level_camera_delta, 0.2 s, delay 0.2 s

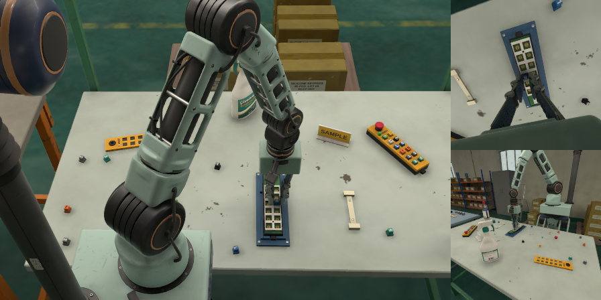R 99 1037 796, 0 100 0, -100 0 4, 16. Base. Camera 1085, -2 73 68, 100 3 0

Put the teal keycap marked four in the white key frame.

R502480500500501500513 B500500500
